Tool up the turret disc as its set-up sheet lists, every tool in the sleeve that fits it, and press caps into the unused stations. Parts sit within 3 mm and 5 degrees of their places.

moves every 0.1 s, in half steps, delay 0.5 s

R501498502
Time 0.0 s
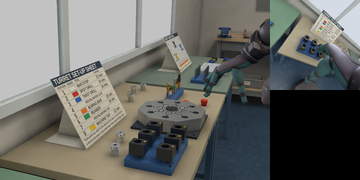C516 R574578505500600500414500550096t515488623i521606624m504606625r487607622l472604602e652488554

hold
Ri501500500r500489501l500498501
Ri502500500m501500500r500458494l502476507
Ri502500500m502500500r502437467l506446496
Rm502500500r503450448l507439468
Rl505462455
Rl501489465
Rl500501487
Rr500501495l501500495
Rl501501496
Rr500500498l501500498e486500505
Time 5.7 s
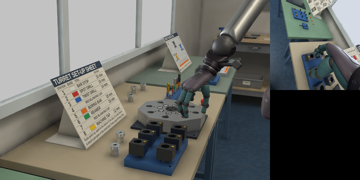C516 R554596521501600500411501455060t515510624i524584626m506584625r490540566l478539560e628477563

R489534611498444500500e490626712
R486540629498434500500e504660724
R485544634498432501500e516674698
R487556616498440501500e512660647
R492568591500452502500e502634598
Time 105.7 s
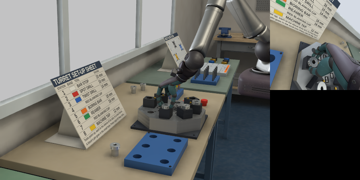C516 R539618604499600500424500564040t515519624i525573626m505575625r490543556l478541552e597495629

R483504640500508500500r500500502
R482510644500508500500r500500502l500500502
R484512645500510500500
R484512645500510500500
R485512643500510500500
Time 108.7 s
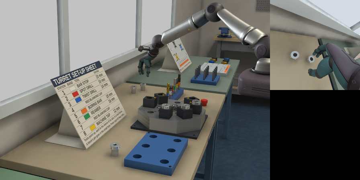C516 R519620757501600500448501586050t515514625i524579626m506579625r490540566l479539559e605526699

hold
hold
hold
R502498499
R502500499
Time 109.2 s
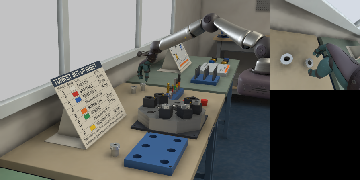C516 R518629765500600499451501587050t515514625i524579626m506579625r490540566l479539559e603537703

R501514502
R500532506
R500544506
R501544504t500505500i500495500m500495500
R502532500
Rt500505500i500494499m500495500
R502506500t500504500i500493499m500495500
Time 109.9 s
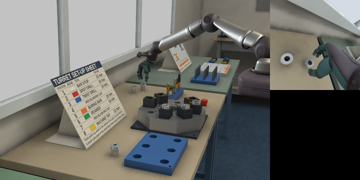C516 R518630765500600500450500587050t515514625i524579626m506579625r490540566l479539559e603538702

R502502500t500504500i500494500m500495500
Rt500504500m500495500
Rt500505500i500501500m500495500
Rt500502500i500498500m500499500
Rt501512497i499493498m500496498r500501499l500501499
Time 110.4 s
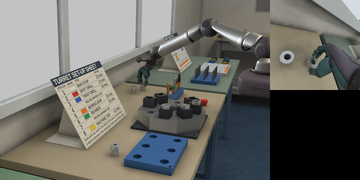C516 R518638766500600500450500587041t515519625i524574626m506575625r490540566l479539559e602544703

Rt502522494i499488497m500491496r500500497l501501497
Rt502525493i499487497m500488496
Rt502525492i498487497r500500497l501501497
R500494498t502526492i498486497m499488496r500500497
R501480496m499487496l500500498
R501460494t502526492i498486496m499487495r500500497l500500498
R503432480t503527491i498485495l500500498
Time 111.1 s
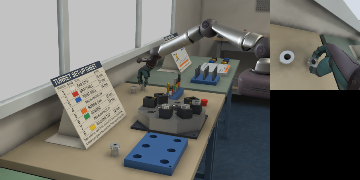C516 R518638766500600500450500587031t515523624i524569625m506569625r490540564l479539558e602544703

R503414462t503528491m500487495r500501497l500501498e507420479
R504418427500502500500l500501498e502400461
R505432396500504500500
R507450374500506500500r500501499l500501499
R507462364500506500500
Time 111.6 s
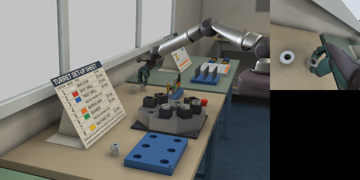C516 R518636766500600500450500587030t515524624i524568626m506569625r490540560l479540554e602543703

R508468360500506500500
R509470358498506500500r499501499
R507470357499506498500
R509470358499506498500e488442417
R507470357500506498500e490446417
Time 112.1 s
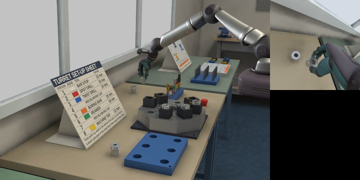C516 R518622752500600500452500588030t515524624i525568625m506568625r490541557l478541552e602524695

R507470357500506500500e494452418
R507470357500506500500
R509470358
R508470360500506500500
R508470360
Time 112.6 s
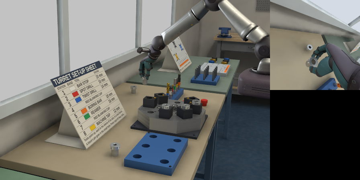C516 R519616724500600500455500590029t514524624i525568625m506568625r490542556l478542551e600508680

R506470359498506500500
R506470359498506500500t505528491i497485496r500501499
R508470360
R509470358500506500500e497486439
R509470358500506498500e495488439
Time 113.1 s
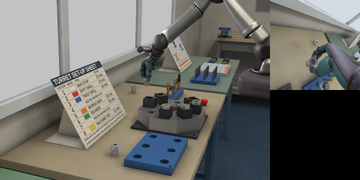C516 R521611695500600500459499591029t514524624i525568625m506568625r490542556l478542551e600499664

R508474360e492494440
R507488372498504500500
R506506392500504500500
R506526425
R504538458t502528490
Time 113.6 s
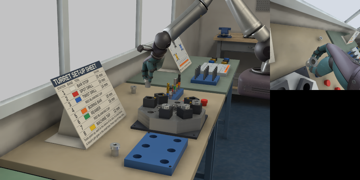C516 R521605667500600500463500593030t516524624i524568626m506568625r490543556l478542551e600495652

R504530484
R503518497498500500500
hold
hold
hold
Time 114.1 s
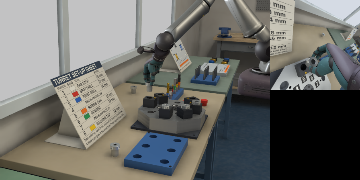C516 R522604642500600500466500594030t516524624i524568626m506568625r490543556l478542551e597495642

hold
R502500500
R501504502
R501508502
R501510502
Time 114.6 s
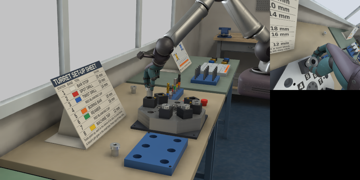C516 R522609640500600500466500594030t516524624i524569626m506568625r490543556l478542551e595497641

R504510501
R504510501t502527491i498484495
R504512501
R504512501
R504512501
R504510501
R504512501
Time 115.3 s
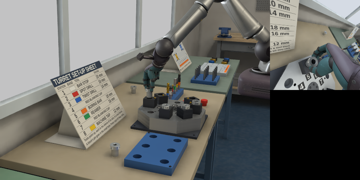C516 R522610640500600500466500594030t516524624i524569626m506568625r490543556l478542551e594498641

R504512501
R504512499
R502512499
R502510499
R502512500
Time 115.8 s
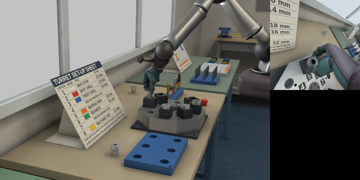C516 R522613640500600500466500594029t515524624i524568625m506568625r490543556l478542551e593499641

R504510501
R504510501
R504506501
hold
hold
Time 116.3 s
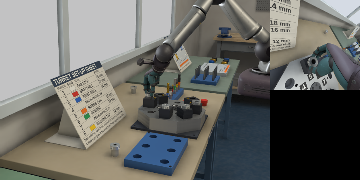C516 R523616640500600500466500594029t515524624i524568625m506568625r490543556l478542551e591501640

hold
Rt502521495i498488497m500490497
Rt501507499i499496499m500497499
Rt500499500i500501500m500501500
R502494499t500497500i500503500m500503500
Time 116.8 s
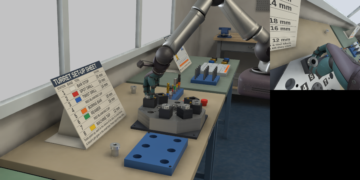C516 R523618640500600500466500594029t515524624i524568625m506568625r490543556l478542551e590502640

R502476500t500496500i500505500m500505500
R501456504t500499500i500502500m500502500r500499502l500499501
R498434526t500493500i500508500m500508500r500498504l501498503
R495428552500498500500t500494500i499507500m500506500l500499502
R488446590500496500500i499505500r500499506l501499505
R483474617500494500500e520488544
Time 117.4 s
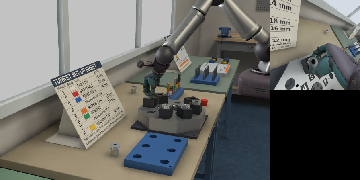C516 R523618640500600500466500594034t515521624i525570626m506571625r490543556l478542551e590502640

R478500639500494500500r500500504l500500503
R476512645500494502500r500500502l500500502
R477518647500494502500r500500502l500500502
R477518647501492502500t500502500i500499500l501499502
R477520649502492500500m500499500r500500501
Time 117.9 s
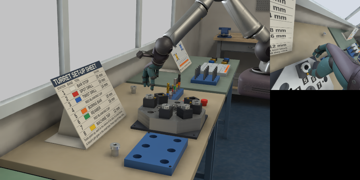C516 R522608647500600500465500594050t515514624i524579626m506579625r490541560l478540554e596497644

R477520649t501500500i500500499m501500500
R477520649500494500500t500499500i500501500
R477520649500494502500i500501500m500501500
R476518646500492502500
R477520647501492502500e494558573
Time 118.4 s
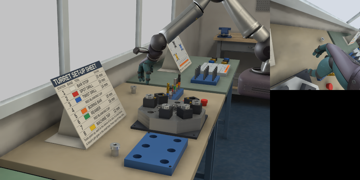C516 R516609675500600500461501592050t515514624i524579626m506579625r490541565l479539559e596499656

R477520647501492502500e496564573
R477520647e496574575
R477518649500494500500e499584578
R476522645500494500500
R480536629500494500500
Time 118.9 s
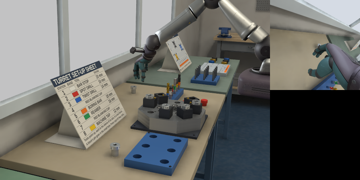C516 R511614704501600500457501590050t515514624i524579625m506579625r490541566l479539560e595507671

R484552605501494502500
R491560568
R498558534
R500540510
hold
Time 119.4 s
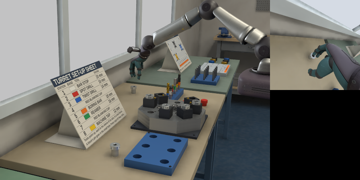C516 R506618734501600500452501588051t515514624i524579625m506580625r490541566l479539560e595522686

hold
hold
hold
hold
hold
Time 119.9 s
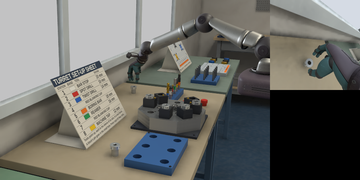C516 R504629748500600500450500587051t515514624i524579625m506580625r490541566l479539560e593538693

R503516505
R502532507
R502546509
R501544504t500505500i500495500m500495500
R501530502
R502516500t500505500i500495500m500495500
R502506500t500504500i500495500m500495500
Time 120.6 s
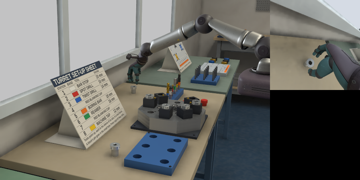C516 R503630748500600500450500587051t515514624i524579625m506580625r490541566l479539560e593539693

Rt500504500i500495500m500495500
R502502499t500504500i500495500m500495500
Rt500504500i500495500m500495500
Rt500499500i500494500m501500500
Rt501510498i499495499m500496498r500500499l500500499
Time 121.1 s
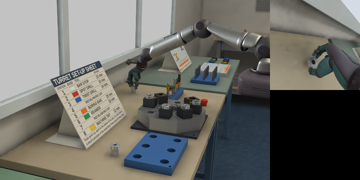C516 R503638749500600500450500587041t515519624i524575625m506575625r490541566l479539560e592545694

Rt502522494i499492497m500491496r500500497l500500498
Rt502523494i499492497m499490497l501500497
Rt502520495m500491498r500500497
R502494500t502521494i498490497m500490497r500500497l501501497
R502478499
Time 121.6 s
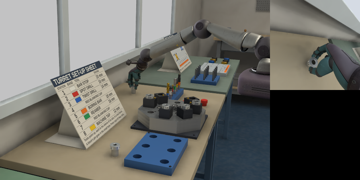C516 R503638749500600500450500587033t515521625i524568626m506570626r490541566l479539560e591545694

R503458495t502522494r500500497l500500498
R509428480500496500500t502524493i499489497m499489496l500500498
R517410459500492500500t502526492i499487497m499487496r500501497l500500498e522408487
R529414425500484500500t502528491i498486496m500486495l500501498e529384476
R541430395500478500500r500501498e534376465
